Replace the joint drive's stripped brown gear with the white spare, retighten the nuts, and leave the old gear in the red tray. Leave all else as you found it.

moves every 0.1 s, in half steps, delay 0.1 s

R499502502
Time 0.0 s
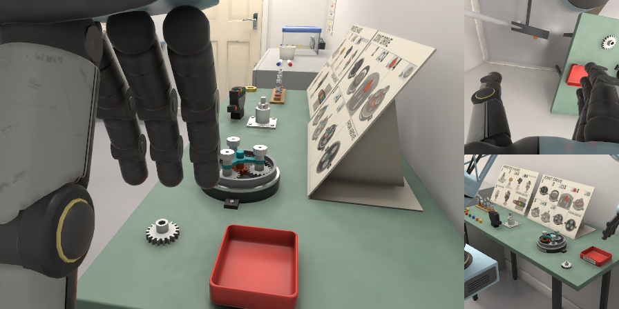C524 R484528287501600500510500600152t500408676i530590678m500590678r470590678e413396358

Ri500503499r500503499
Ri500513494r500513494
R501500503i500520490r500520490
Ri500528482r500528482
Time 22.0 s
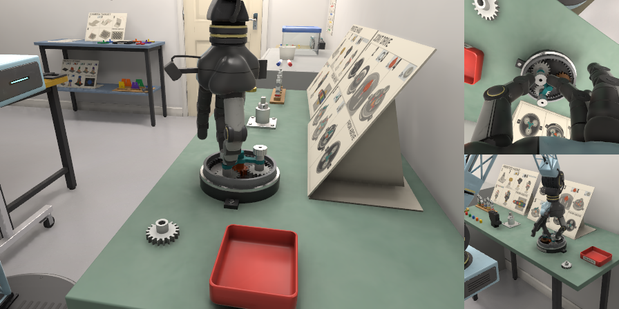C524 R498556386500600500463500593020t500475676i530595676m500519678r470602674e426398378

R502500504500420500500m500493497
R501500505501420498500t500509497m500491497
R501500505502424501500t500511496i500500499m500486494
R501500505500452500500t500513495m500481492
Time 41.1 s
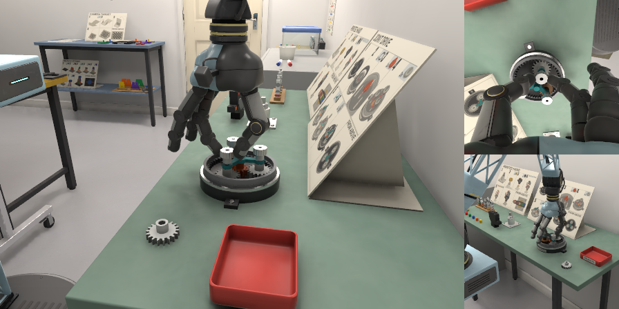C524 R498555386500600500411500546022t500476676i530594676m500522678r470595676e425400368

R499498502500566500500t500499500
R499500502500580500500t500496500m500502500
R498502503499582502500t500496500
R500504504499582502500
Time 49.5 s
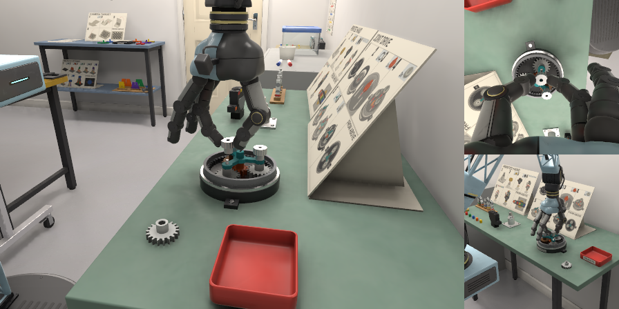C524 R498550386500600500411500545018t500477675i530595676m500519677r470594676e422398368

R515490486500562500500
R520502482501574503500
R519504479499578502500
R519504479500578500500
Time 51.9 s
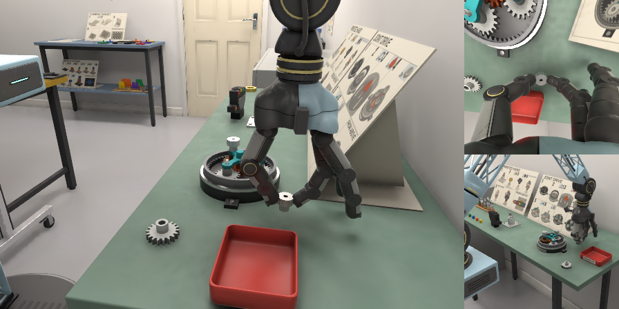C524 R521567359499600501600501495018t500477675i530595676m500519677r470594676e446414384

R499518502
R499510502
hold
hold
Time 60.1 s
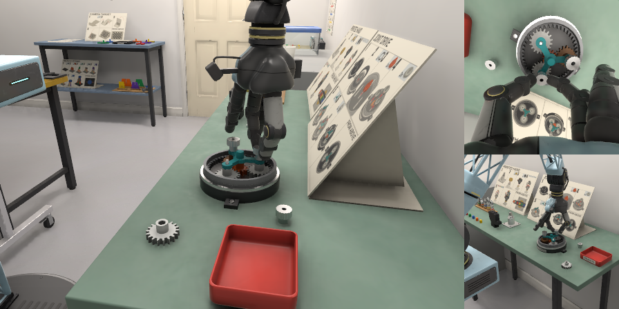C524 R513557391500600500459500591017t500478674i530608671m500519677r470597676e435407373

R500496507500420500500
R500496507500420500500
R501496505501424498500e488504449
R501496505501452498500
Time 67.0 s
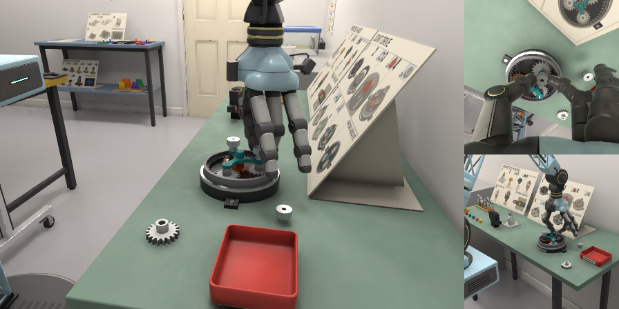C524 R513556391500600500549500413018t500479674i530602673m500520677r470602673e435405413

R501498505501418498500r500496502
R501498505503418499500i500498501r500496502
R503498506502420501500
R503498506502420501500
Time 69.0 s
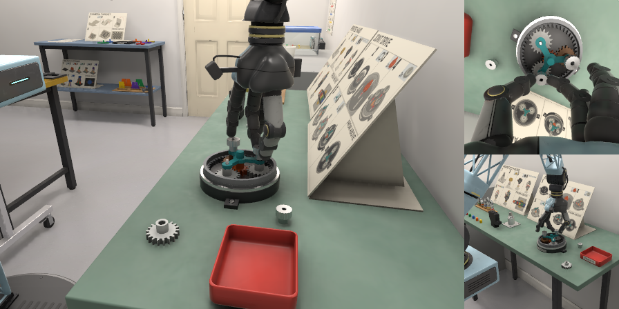C524 R513556391500600500459500591018t500478675i530594676m500519677r470595676e435407373

R500498504500420500500
R501498505502418501500m500469485
R501496505503424499500e489506447
R501496505501452498500t500522490
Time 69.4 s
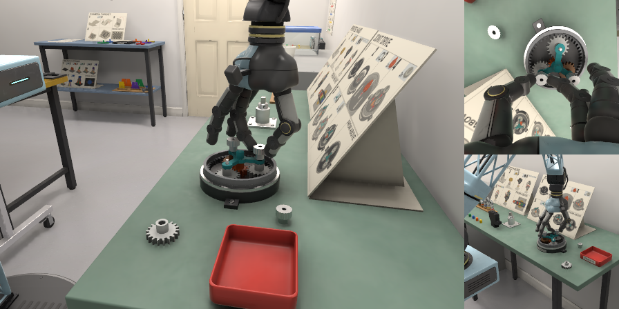C524 R513556391499600500415499552018t500478675i530594676m500520677r470595676e435409365

Rt500521491m500469485
R501498505500498500500t500519492m500471486
Rm500472487
Rt500518493m500473488
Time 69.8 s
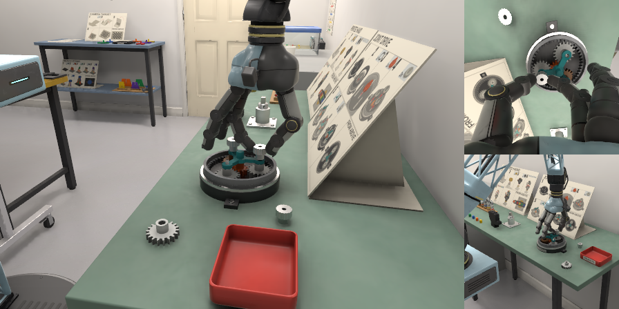C524 R513556391500600500408500539019t500478675i530594676m500520678r470595676e435409364

Rt500513495m500479492
Rt500505499m500493498
R500496504500504500500t500499500m500500499
R500496504500506500500m500500499
R500496504500512500500t500499499m500500499
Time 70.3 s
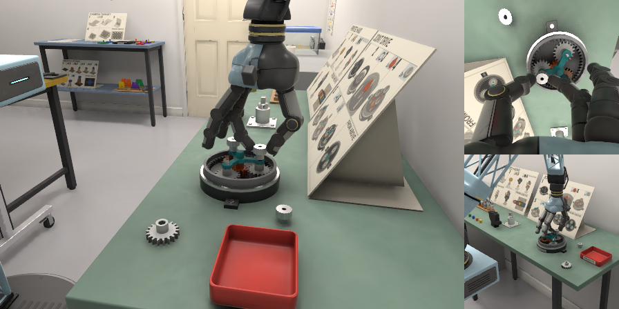C524 R513555391500600500409500541022t500477676i530594676m500522678r470595676e435408365

R499498502499538502500
R499498502499568502500t500497500m500502500
R499500502499582502500t500496500m500503500
R501502503500582500500
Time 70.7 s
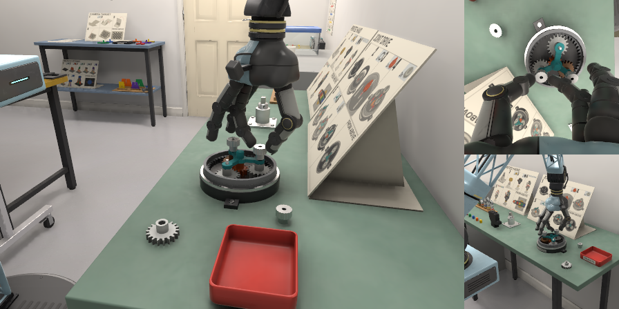C524 R513554392500600500433500574026t500475675i530594676m500524678r470595676e434406370

R501504503500582500500t500498500
R499504502499582502500t500499500i500515492m500501500r500514492
R499502502499582502500t500499500i500517491m500501500r500520488
R499502502497580501500i500517490r500520488
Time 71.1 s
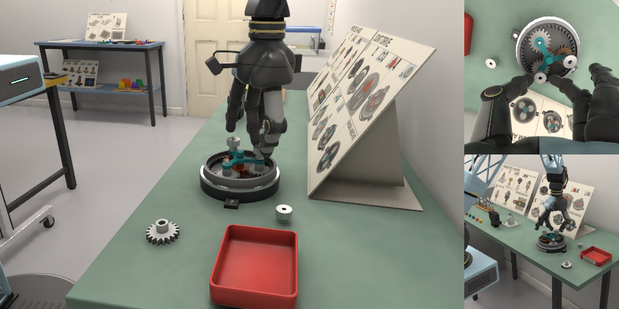C524 R513555392500600501488499599030t500473675i530605671m500526678r470605671e434405378

R499502502497580501500i500515489r500514490
R501502503500582500500i500513490r500511492
R502502501500582500500i500510492r500508494
R499502502499582502500i500506495r500505496
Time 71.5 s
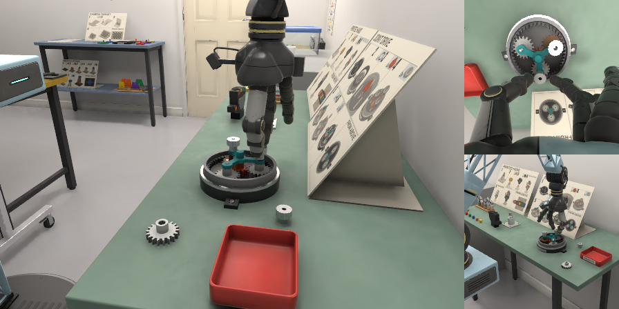C524 R513554391500600501547499588031t500472675i530621660m500526678r470622659e434403386

R500502504499580502500r500502498
R501502503498580499500i500502498
R500502500498582499500r500503497
R499504502500582500500
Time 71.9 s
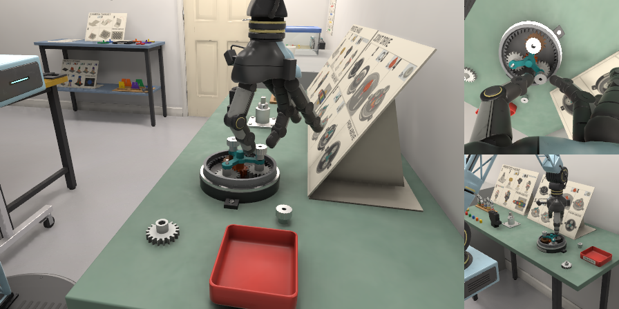C524 R513554391500600501589499545031t500472675i530624657m500526678r470622660e434403394

R499504502499580502500r500504496
R499504502499580502500
R500502504498582499500r500504496
R501502503498582499500r500503497
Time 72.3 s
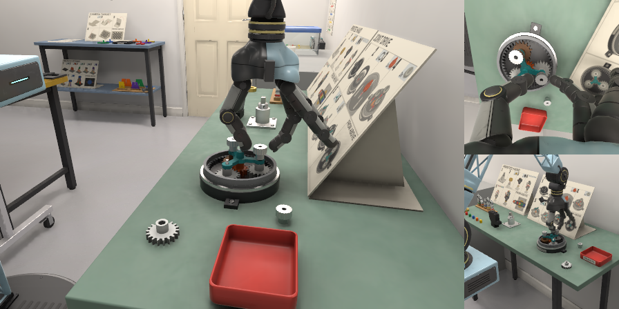C524 R513555391500600501600500494031t500472675i530624657m500526678r470622660e434403399

R501502503499580502500
R499502502499580502500
R499502502498582499500
R499502502498582499500r500503497
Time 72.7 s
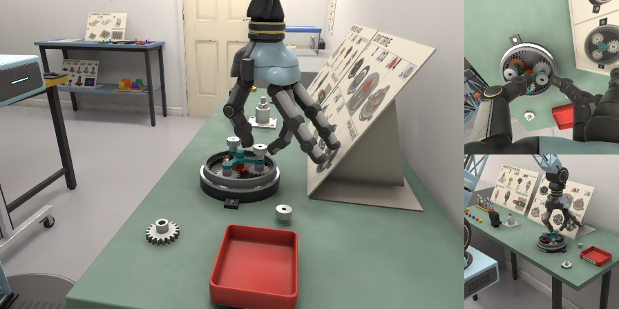C524 R513554391500600501578500438031t500472675i530624657m500526678r470621660e434404407

R501504503499580502500
R502504501499580502500
R501502503498582499500r500503497
R501502503498582499500
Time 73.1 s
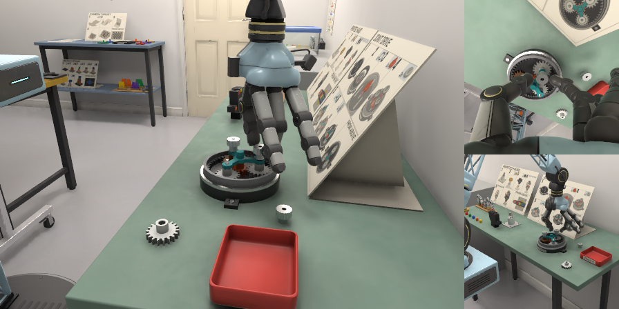C524 R513555391500600500521500402031t500472675i530624657m500526678r470620661e434405417

R501502503498580499500r500503497
R501502503497580501500r500503497
R499502502499582502500r500503497
R499504502500582500500r500503497
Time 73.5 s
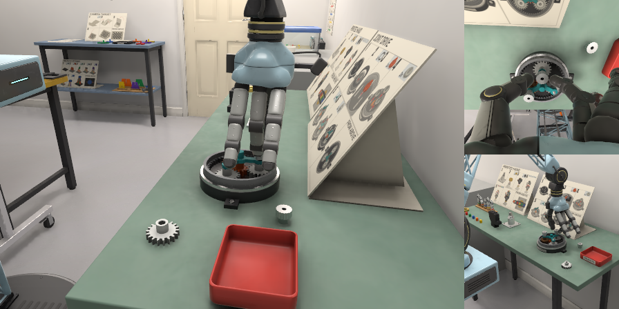C524 R513554392500600500462500408031t500472675i530624657m500526678r470617663e434408426

R500504500498580499500r500503497
R499504502497580501500
R500508504499582502500r500505496
R501510503500576500500r500506495
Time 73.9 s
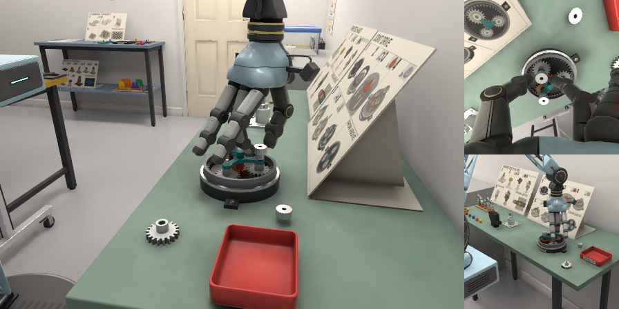C524 R513555392500600500416500446031t500472675i530624657m500526678r470616665e435412434

R500508500498546499500
R502504501498516499500r500505496
R501504503r500505496
Rr500505496
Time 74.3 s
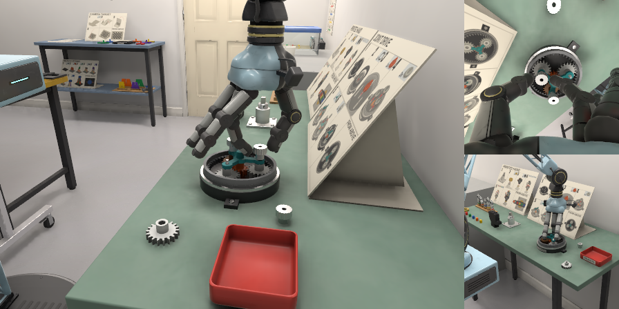C524 R513556391500600500406500465031t500472675i530624657m500526678r470621660e435413437

Rr500503497
hold
Rt500502500m500497500r500502498
Rt500504500m500496500
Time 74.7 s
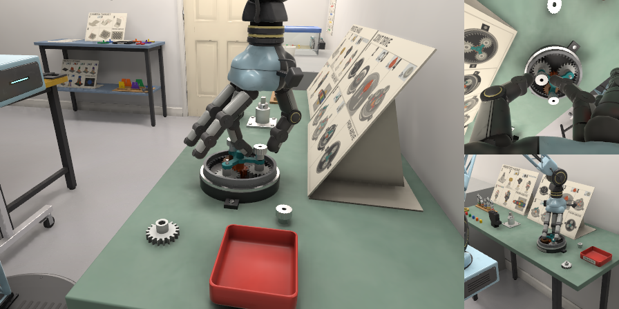C524 R513556392500600500406500465030t500472675i530624657m500526678r470624658e435413437

R499502502499496502500m500496500
R501502503499494502500t500504500m500496500
R501502503500478500500t500499500m500499500
R501502503500448500500t500513495i500498502m500478491r500497503
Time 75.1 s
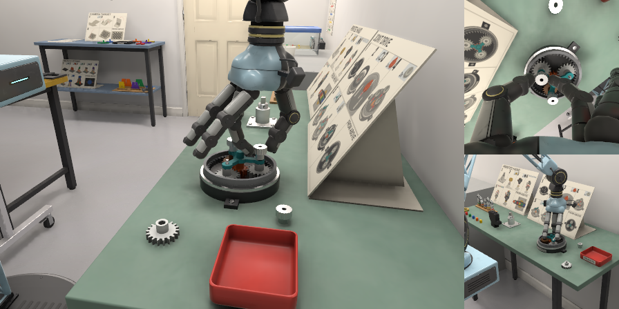C524 R513556392500600500409500458024t500475675i530624657m500523678r470625657e435413437

R500500500500426500500t500526488i500495504m500460478r500493506
R502500501502418501500t500537480i500493506m500446464
R501500503503418499500t500535481i500492506m500448465r500492506e502480441
R502498504503418499500i500492506m500448466r500492506
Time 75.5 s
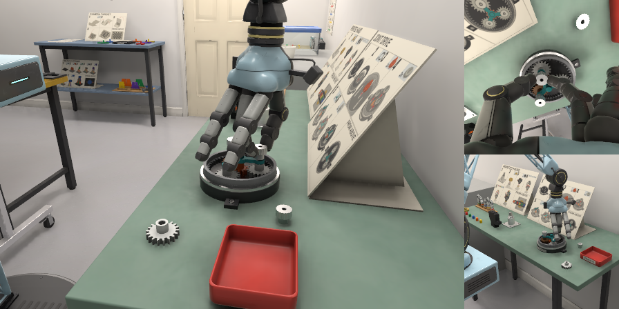C524 R513556391500600500447500415018t500479674i530618662m500519677r470618663e435410429

R502498504501418498500t500534482i500492506m500449467r500492506
R502498504500418500500t500533483i500492505r500492505
R502498504500418500500i500492505m500450468r500492505
R502498504503418499500t500532483i500492505r500492505
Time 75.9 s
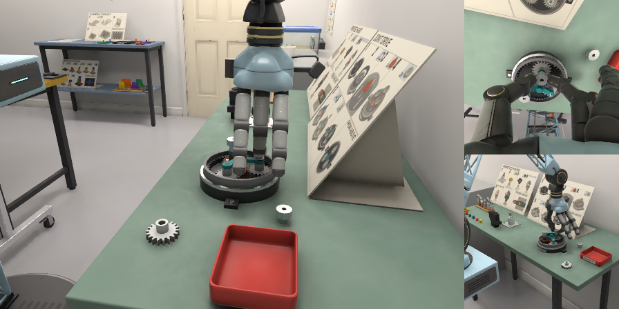C524 R513556391500600499506499400017t500479674i530609668m500520677r470608670e435407421

R502498504503418499500t500532484i500493504m500451469r500492505
R504498505503418499500i500493504r500493504
R503498506502418501500i500493504
R503498506502418501500t500531484i500494503
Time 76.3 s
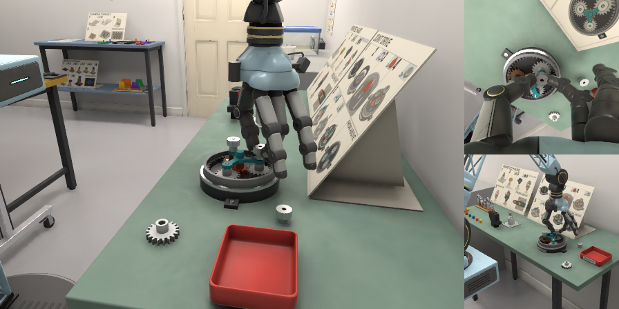C524 R513556391500600500562500421018t500479674i530600673m500520677r470600675e435405412

R503498506503418499500i500494503r500498501
R502498508503420499500m500451470
R502498508502420501500m500452470
R502498508502418501500r500499500
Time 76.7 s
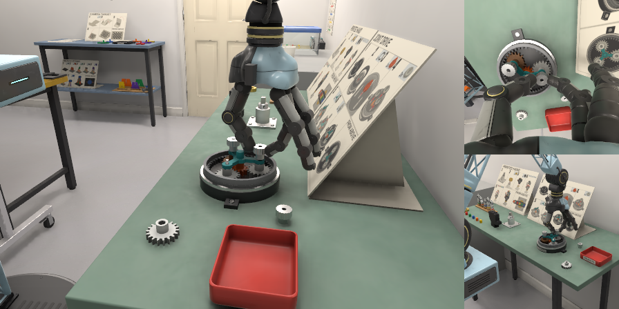C524 R513556391500600500595500470018t500479674i530595676m500520677r470598675e435404404

R502498508502418501500
R502498508502418501500
R501496510502418501500r500497501
R501496510500418500500
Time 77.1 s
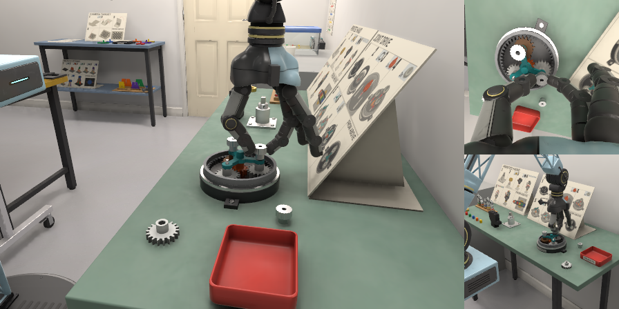C524 R513556391500600500595500530018t500478674i530595676m500519677r470597676e435404395

R499498509500418500500
R499496509502418501500
R499496509502418501500
R499496509502418501500t500531484m500453471
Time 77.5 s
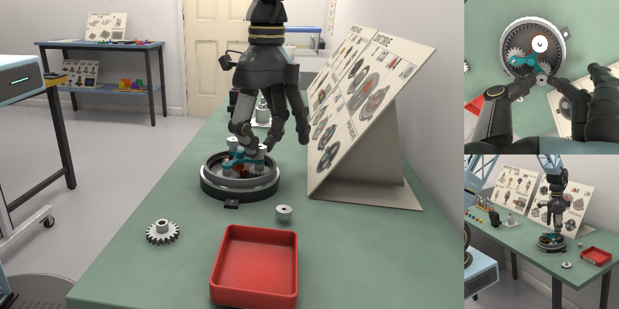C524 R513556391500600500561500580018t500478674i530595676m500519677r470595676e435404387

R499496509500418500500
R499496509500418500500m500454472
R498496508500418500500
R499496506500418500500t500531485m500455473
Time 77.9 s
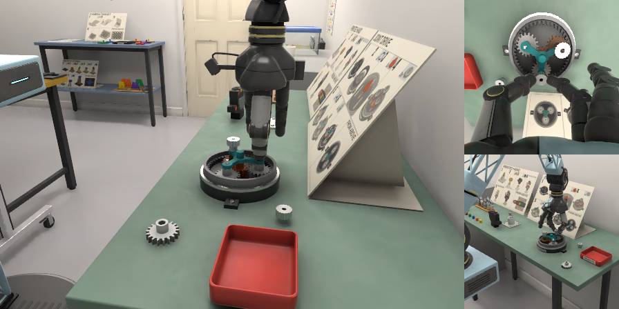C524 R513556391500600500512500599018t500478674i530595676m500519677r470595676e435405381

R499496506500418500500
R499496506500420500500
R499496506500420500500t500530485m500456474
R500496504500418500500
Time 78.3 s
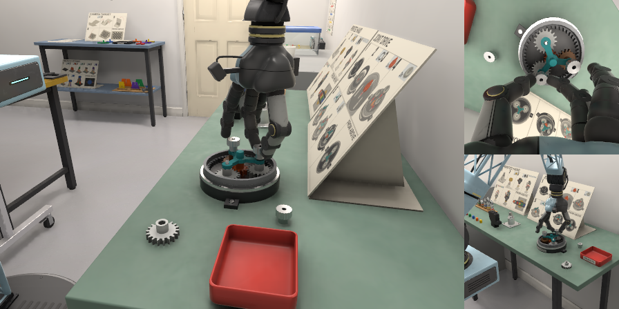C524 R513556391500600500447500585018t500478675i530595676m500519677r470594676e435407371

R500496504500418500500t500529486m500457475e489508447
R500496504500418500500
R501496503500436500500m500458476
R502496504500470500500
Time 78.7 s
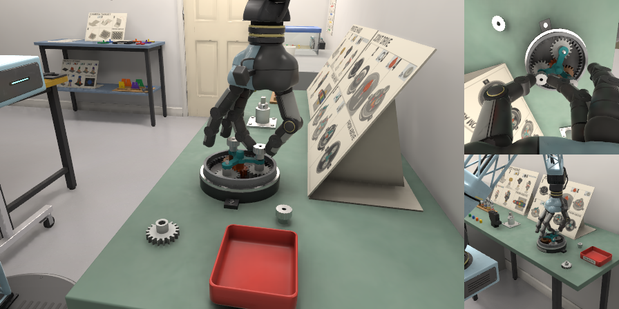C524 R513556391499600500410500543018t500478675i530595676m500519677r470594676e435409364

Rt500528487m500458476
Rt500527488m500459477
Rt500526488m500460478
Rt500514495m500478491
Rt500500499m500499500
R501494503501504498500t500499500m500500499
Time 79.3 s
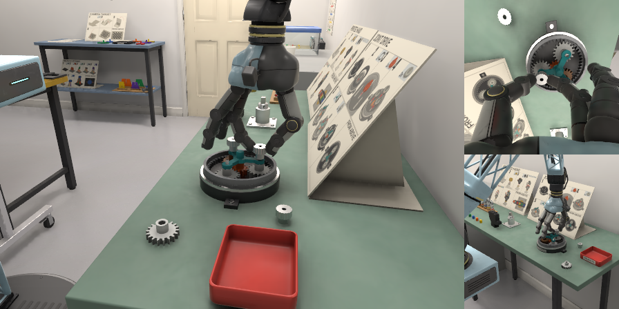C524 R513556391499600500408500540019t500478675i530595676m500520678r470594676e435410364

R501494503500506500500m500500499
R499496502500524500500t500499500m500499499
R499500502500554500500t500499500m500500499
R499500502500576500500t500496500m500502500
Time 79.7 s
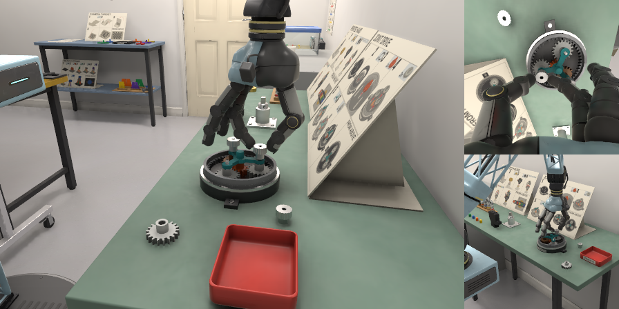C524 R513555391500600500414500551022t500476675i530595676m500522677r470594676e434408366

R501500503499582502500t500497500
R501502503499582502500
R499504502499582502500i500511494m500502500r500511494
R499502502500582500500t500499501i500517491m500502501r500519489
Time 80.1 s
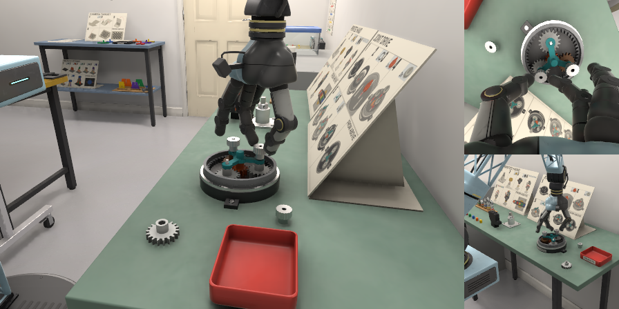C524 R513554392500600500452500588027t500473675i530595676m500524677r470594676e434406372

R499502502500582500500t500499501i500517491m500502501r500520488
R499502502499582502500i500513492r500515490
R501504503499582502500t500499500i500512491m500501500r500510493
R501504503497580501500t500499500i500510492r500508494
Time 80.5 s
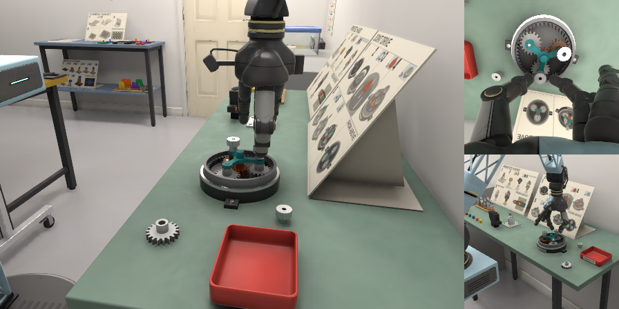C524 R513554391500600501511499599030t500472676i530612667m500526678r470614665e434404380

R499502502497580501500i500508493r500506495
R499502502500582500500i500505496r500505496
R501502503500582500500
R501502503500580500500
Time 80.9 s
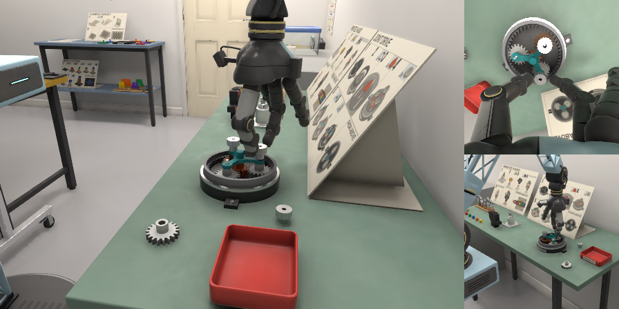C524 R513555391500600501571499570031t500472676i530624658m500526678r470624658e434403390

R501502503499580502500
R499502502497582501500
R499504502497582501500
R500502504498580499500
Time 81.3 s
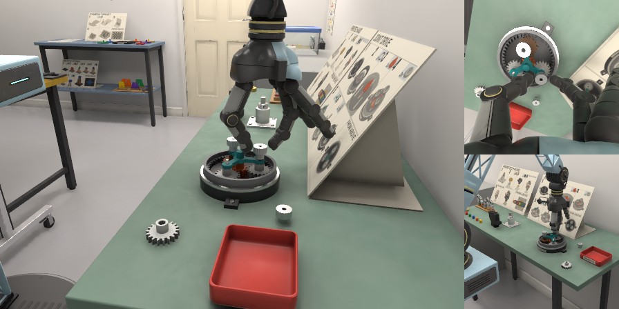C524 R513554391500600500599500517031t500471676i530624657m500526678r470625657e434403398

R500502500500580500500
R500502500500580500500
R501504503499582502500
R501504503497582501500
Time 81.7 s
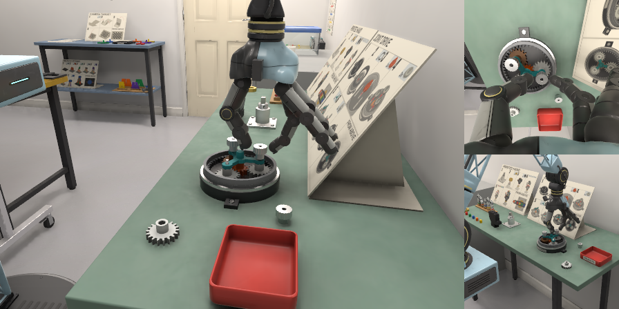C524 R513554391500600501591500458031t500471676i530624657m500526678r470625657e434403405

R501502503498580499500
R499502502498580499500
R499502502500582500500
R501504503499582502500
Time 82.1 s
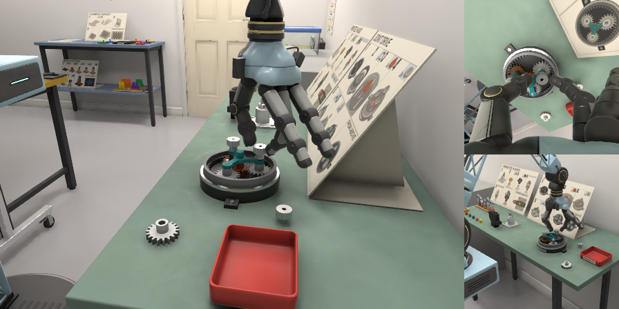C524 R513554391501600500550500413031t500471676i530624657m500526678r470625657e434405413

R499502502497582501500
R501502503497580501500
R501502503498580499500
R501502503500582500500i500500499
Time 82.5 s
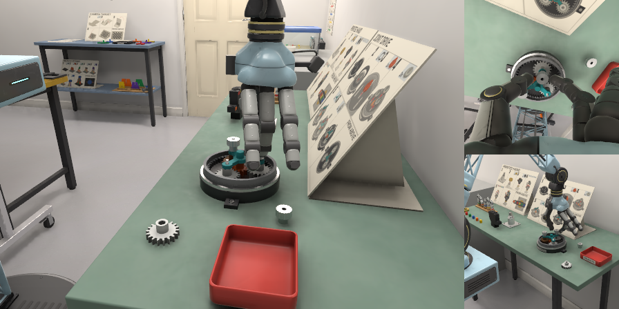C524 R513554392500600500491500400031t500471676i530624657m500526678r470625657e434407422

R499502502500582500500
R499502502497580501500i500501499
R499504502497580501500e506514529
R501506503498582499500
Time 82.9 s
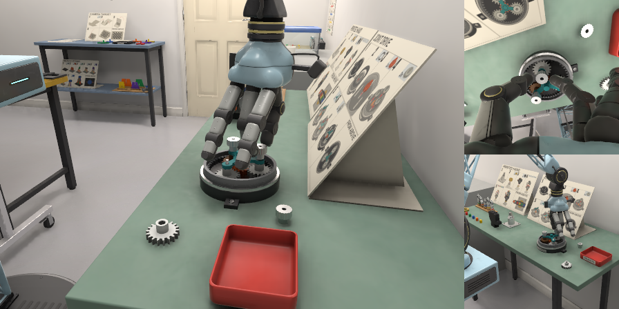C524 R513554391500600500436500423031t500471676i530625656m500526678r470625657e434410431

R502510501498582499500
R500510500499562502500
R501506503499530502500
hold
